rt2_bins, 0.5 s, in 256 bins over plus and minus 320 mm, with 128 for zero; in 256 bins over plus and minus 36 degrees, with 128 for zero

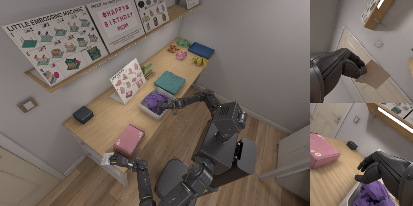R 499 -152 191, 32 20 -92, 88 29 37, 16, tips 12 25 105, 18 53 105, 4 54 105, -11 52 102, -23 55 91. L 556 348 188, 81 32 -49, -47 -15 -87, 0, tips 14 -35 104, 18 -43 105, 4 -42 105, -10 -38 101, -23 -40 92. Base. Camera 254 534 1169, 24 -59 -77, -85 -51 12

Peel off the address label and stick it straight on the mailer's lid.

0 155 163 122 109 143 195 255 128 131 128 128 124 128 128 125 128 128 125 128 128 125 128 130 84 127 137 130 91 255 128 128 128 128 128 128 128 128 128 128 128 128 128 128 128 128 128 128
